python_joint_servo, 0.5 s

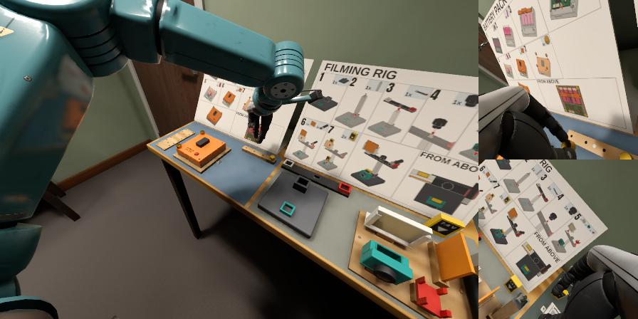R joints 135 75 -68 121 92 -100 46, 478 -332 217, 0 0 -100, 100 0 0, 16, tips 15 25 125, 15 69 126, 6 43 74. L joints 147 17 -123 92 89 -83 111, 640 149 90, 1 0 -100, -72 -70 0, 4, tips 16 -33 124, 17 -58 125, 6 -45 63. Torso joints 97. Base. Head 24 41. Camera 248 34 353, 69 31 -66, 41 -91 0
right.servo_j([2.357, 1.302, -1.186, 2.118, 1.609, -1.752, 0.807])
right.gripper.move(0.016)
right.move_thumb(0.015, 0.025, 0.125)
right.move_index(0.015, 0.069, 0.126)
right.move_middle(0.006, 0.043, 0.074)
left.servo_j([2.562, 0.298, -2.149, 1.597, 1.561, -1.441, 1.933])
left.gripper.move(0.004)
left.move_thumb(0.016, -0.033, 0.124)
left.move_index(0.017, -0.058, 0.125)
left.move_middle(0.006, -0.045, 0.063)
torso.move(0.097)
base.move(0.000, 0.000, 0.000)
head.move(0.421, 0.720)

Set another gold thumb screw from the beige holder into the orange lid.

right.gripper.move(0.017)
right.move_thumb(0.015, 0.024, 0.125)
right.move_middle(0.006, 0.044, 0.074)
left.servo_j([2.658, 0.510, -2.202, 1.802, 1.736, -1.753, 2.439])
left.gripper.move(0.000)
left.move_thumb(0.017, -0.044, 0.121)
left.move_index(0.018, -0.049, 0.122)
